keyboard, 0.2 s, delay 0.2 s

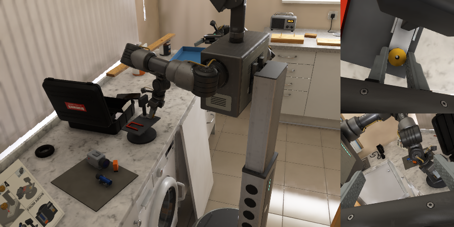R 166 570 1706, -64 7 -76, -75 17 64, 110. L -144 898 1522, -31 94 15, 44 0 90, 27. Base. Camera 1927, -2 51 86, 100 5 0

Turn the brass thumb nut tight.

L> e17 x6
